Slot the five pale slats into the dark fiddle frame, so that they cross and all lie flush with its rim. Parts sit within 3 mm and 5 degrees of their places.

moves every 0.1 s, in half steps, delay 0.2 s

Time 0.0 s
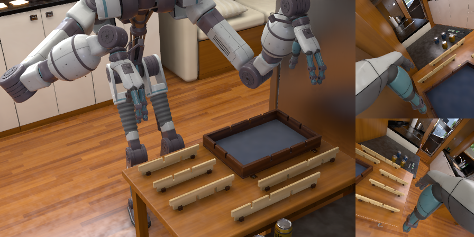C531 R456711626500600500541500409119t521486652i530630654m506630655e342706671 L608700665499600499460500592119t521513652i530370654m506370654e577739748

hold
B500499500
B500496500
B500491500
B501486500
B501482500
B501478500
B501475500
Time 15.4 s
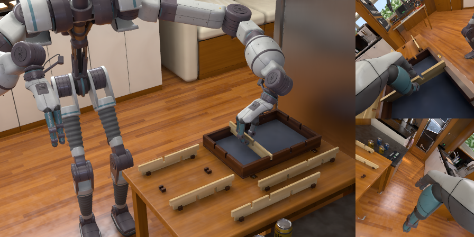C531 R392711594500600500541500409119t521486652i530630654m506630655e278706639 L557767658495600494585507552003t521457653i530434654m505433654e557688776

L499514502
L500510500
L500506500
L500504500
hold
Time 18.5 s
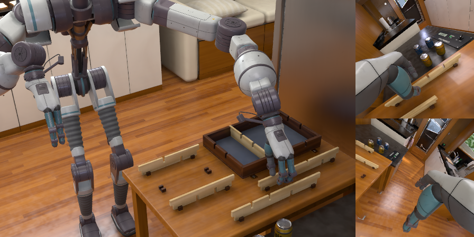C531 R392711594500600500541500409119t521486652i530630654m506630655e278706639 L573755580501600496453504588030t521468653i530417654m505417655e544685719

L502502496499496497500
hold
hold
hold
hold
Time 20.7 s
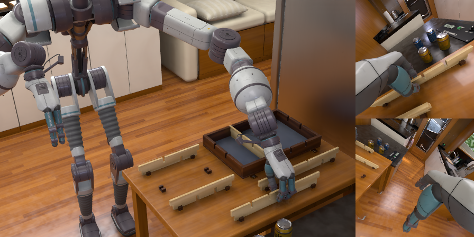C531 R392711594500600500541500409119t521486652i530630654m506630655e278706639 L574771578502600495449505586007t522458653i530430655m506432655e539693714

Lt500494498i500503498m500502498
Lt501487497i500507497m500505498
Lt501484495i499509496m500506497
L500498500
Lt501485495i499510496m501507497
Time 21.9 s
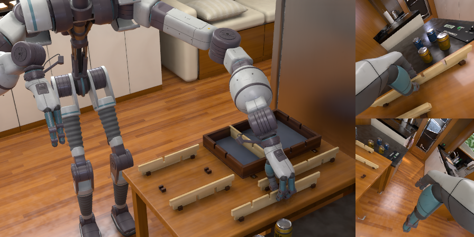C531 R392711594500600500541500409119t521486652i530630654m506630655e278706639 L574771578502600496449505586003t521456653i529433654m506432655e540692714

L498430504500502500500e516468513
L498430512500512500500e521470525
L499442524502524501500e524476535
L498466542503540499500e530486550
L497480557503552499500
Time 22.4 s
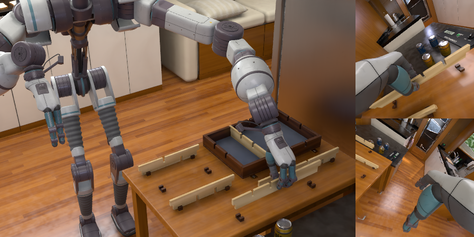C531 R392711594501600500541500409119t521486652i530630654m506630655e278706639 L573756579503600495454506589003t522456653i529433654m506433654e544684719

L497488566504562502500
L495492570504566502500
L493498573504568502500
L493500573504570502500
L495500574504572502500
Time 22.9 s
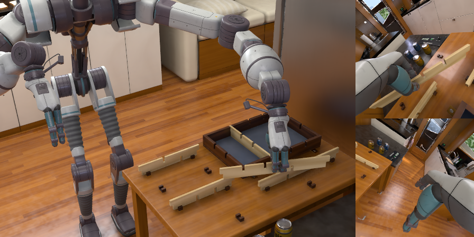C531 R392711594501600500541500409119t521486652i530630654m506630655e278706639 L572751595502600497503503600003t522456653i529433654m506433654e551686734

L494500576505572503500e501508512
L494502576505572503500e499502502
L493500573505572503500e497502494
L492504575505572503500e497504489
L492502575505572503500e496500486
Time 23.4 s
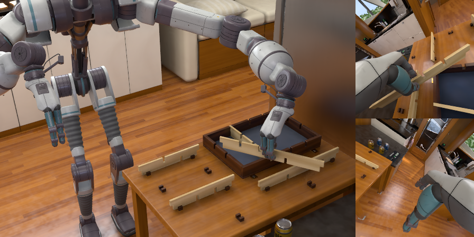C531 R392711594501600500541500409119t521486652i530630654m506630655e278706639 L571751614501600498562501579002t522456653i529433654m506433654e552688739

L495500574505572503500e495496484
L495500574505572503500e495496484
L492500575505572503500e496496486
L492500575505572503500e498494492
L492500575505572503500e499494497
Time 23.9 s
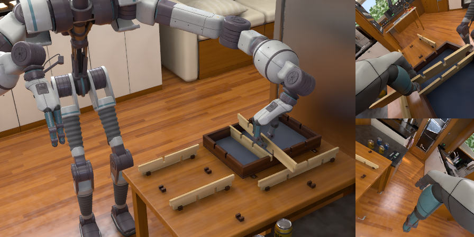C531 R392711594500600500541500409119t521486652i530630654m506630655e278706639 L569751634500600499597500526002t522456653i529433654m506433654e552687737

L494504576505572503500e503496504
L492500575505572503500e505494512
L494502576505572503500e508490520
L493502573503572504500e512474524
L493510573504570505500e514458530
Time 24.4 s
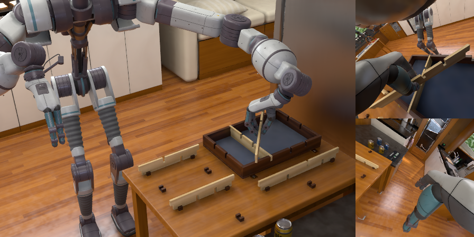C531 R392711594500600500541500409119t521486652i530630654m506630655e278706639 L567751654499600501593502463002t522456653i529433654m506433654e553685741

L495516570505564503500e513466527
L495522561504556502500e509486530
L495520543503542504500e507488522
L498516529501528503500e505482512
L498508512502514501500e503486504
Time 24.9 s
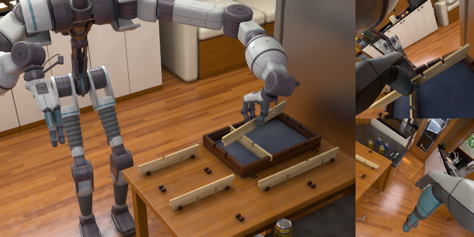C531 R392711594501600500541500409119t521486652i530630654m506630655e278706639 L565755671498600503558504419002t522456653i529433654m506433654e556679749

hold
hold
hold
L501504503499504502500
L500508504497506501500
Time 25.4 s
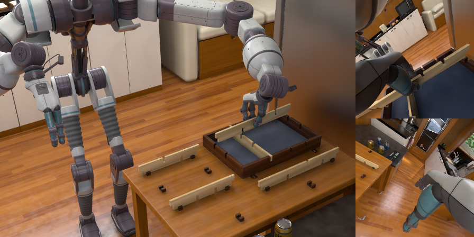C531 R392711594500600500541500409119t521486652i530630654m506630655e278706639 L565756673497600504551505414002t522456653i529433654m506433654e557677750

L498510504
L499512502
L500520500
L501528498
L500528500
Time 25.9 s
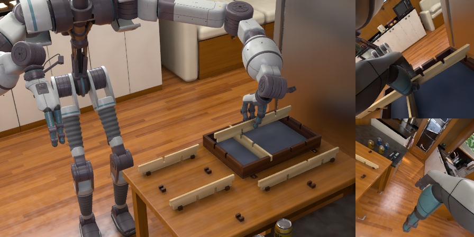C531 R392711594500600500541500409119t521486652i530630654m506630655e278706639 L565759674497600503548504413002t522456653i529433654m506433654e557678750

L500524500
L500516500
L500510500
L500508500
L500510500
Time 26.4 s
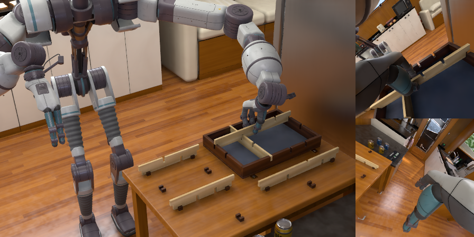C531 R392711594500600500541500409119t521486652i530630654m506630655e278706639 L565765674497600503549504413002t522456653i529433654m506433654e556681749

hold
hold
hold
L502502501499500502500
L502506501498500504500
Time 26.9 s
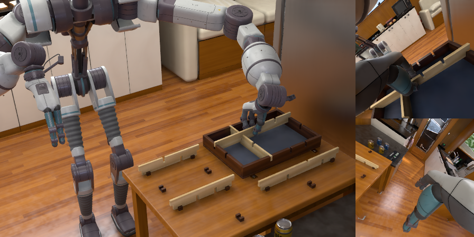C531 R392711594500600500541500409119t521486652i530630654m506630655e278706639 L565767674497600503548504413002t522456653i529433654m506433655e556681749

L502512501498500504500
L502514501
L502514501
L501516503
L502518501
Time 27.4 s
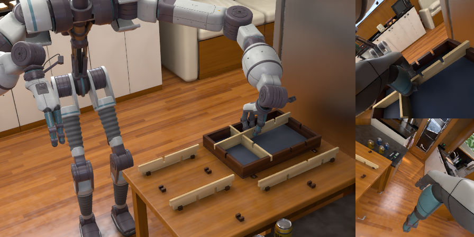C531 R391711594501600500541500409119t521486652i530630654m506630655e278706639 L565768674495600502548504413002t521456653i529433654m506433654e556682749

L503510499t501485495i500509497
L500502500e500494496
hold
hold
hold
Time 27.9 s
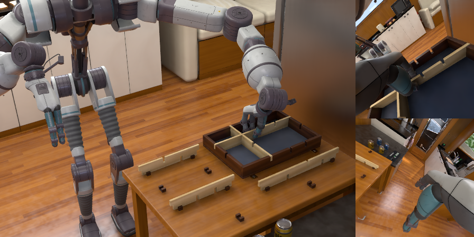C531 R392711594500600500541500409119t521486652i530630654m506630655e278706639 L565771674495600502548504413003t521456653i529433654m506433654e556682748

L500498500t501488497i500507498m500505498
L500494500t500496499i500502499m500502499
L500492500t500501500i500499500m500499500
L500488500
L500478500i500499500m500499500
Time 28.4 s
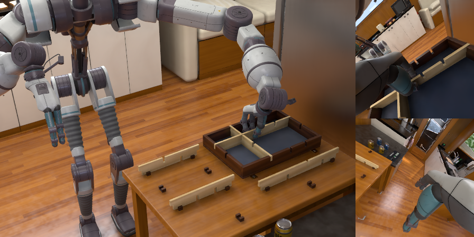C531 R392711594500600500541500409119t521486652i530630654m506630655e278706639 L565770674495600502548504413005t521458653i529432655m506433655e556682749

L498464499500498500500t500500499i500499500m500499500
L491450495500490500500t500503500i500497500m500497500
L478442491500478500500t500507500i500491500m500491500
L464452483500460500500t500510501i500488500m500487500e504484514
L453468477501446498500t500509500i500489500m500488500e504490514
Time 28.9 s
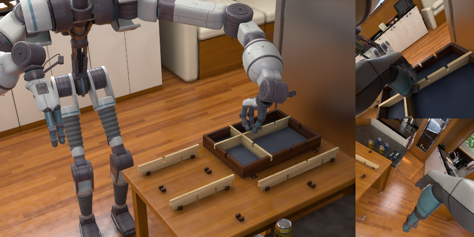C531 R392711594500600500541500409119t521486652i530630654m506630655e278706639 L563760673495600501555504417012t521461653i529428655m506428655e557679751

L443484474501436498500t500504500m500493500e504498518
L438492472501430498500e505502525
L435494470500428500500t500499500e505502534
L435500472499428502500e505504541
L435500472499428502500e506500548
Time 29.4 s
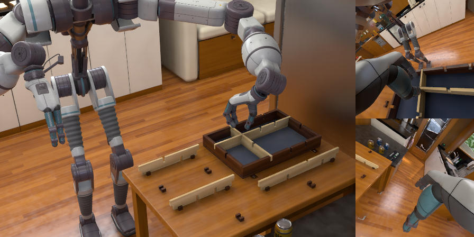C531 R392711594500600500541500409119t521486652i530630654m506630655e278706639 L548755666498600501591502459031t521468653i529417655m506417655e558678757

L436502471497428501500e506498548
L435502470497428501500
L435500470497428501500
L435502472497428501500
L435500472496428500500
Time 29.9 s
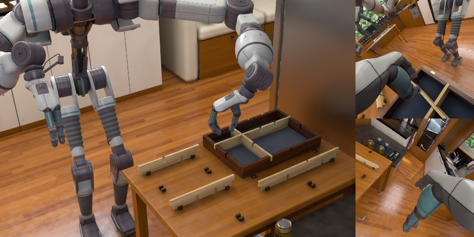C531 R392711594501600500541500409119t521486652i530630654m506630655e278706639 L532755658499600500598501522030t521468653i529417655m506417655e559677768

L435502472496428500500e502486539
L437502473496430500500e501484528
L443500474495438502500e500490521
L449500477495444502500e501492512
L452500479496448500500
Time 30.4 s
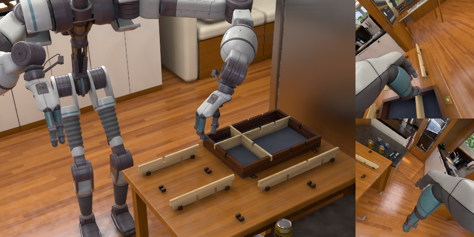C531 R392711594500600500541500409119t521486652i530630654m506630655e278706639 L517755652500600499570500571030t521468653i529417655m506417655e559675775

L452500479497450501500
L452502479497452501500e498524490
L452502479496450500500e495542484
L449502477496446498500e493562476
L447500476496442498500e488570462
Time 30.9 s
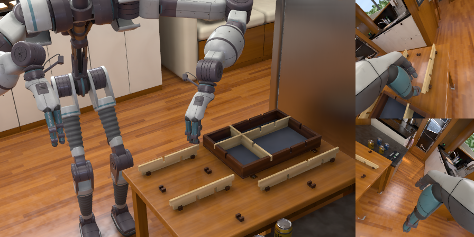C531 R392711594500600500541500409119t521486652i530630654m506630655e278706639 L504755646500600498527502596030t521468653i529417655m506417655e559678774

L442502474496436500500e484568440
L437504469496432500500e480562415
L439506470496436500500e473560402
L446506474496442498500e471556405
L459506483496456498500
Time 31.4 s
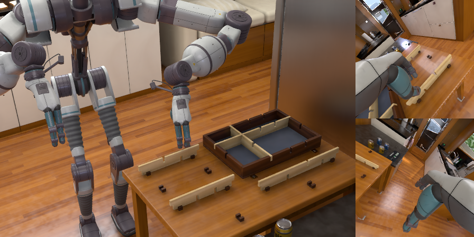C531 R392711594500600500541500409119t521486652i530630654m506630655e278706639 L489755639501600496471504596030t521468653i529417655m506417655e555694757

L472506489499472497500
L487504495501486498500
hold
hold
L500524500t500499500i500501500m500501500
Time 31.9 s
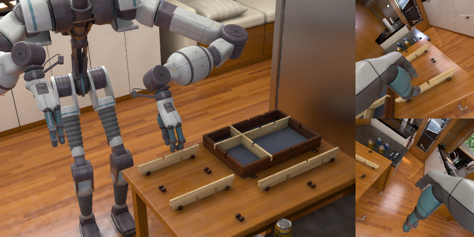C531 R392711594500600500541500409119t521486652i530630654m506630655e278706639 L483756636502600495449505586030t521468653i529417655m506417655e550701745

L500548500500498500500t500496500i500505500m500505500
L502562501t500495500e493524505
L502556501i500505500m500505500e494518503
L502544501t500496500i500505500m500505500
L499532502t500497500i500505500m500505500
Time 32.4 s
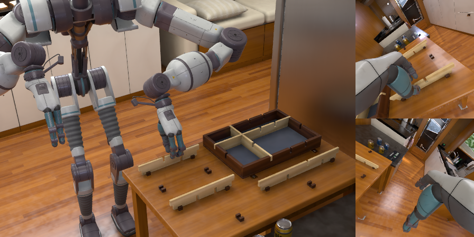C531 R392711594500600500541500409119t521486652i530630654m506630655e278706639 L483765636502600496449505586022t521464653i529421655m506421655e549705746

L500516500t500496500i500505500m500505500
Lt500496500i500506500m500506500
L500502500t500496500i500506500m500506500
Lt500496500i500506500m500506500
Lt500496500i500506499m500506499
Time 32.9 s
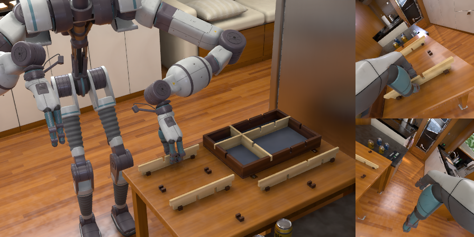C531 R392711594500600500541500409119t521486652i530630654m506630655e278706639 L483771636502600495449505586007t521458653i529430655m506430655e548707747

Lt500497499i500503499m500501499
Lt501491497i500505497m500502498
Lt502484494i500508496m500503497
L500498500t502484495i500510496m500505498
L500484500i500511496
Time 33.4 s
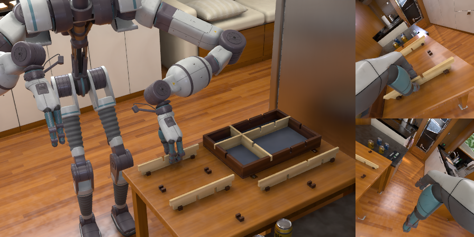C531 R392711594500600500541500409119t521486652i530630654m506630655e278706639 L483771636502600495449505586003t522456653i530432654m506432654e548708747

L500468500m501506498
L500446500
L502432501e510468494
L516430504500494500500e513464500
L535444512500486500500e514468512
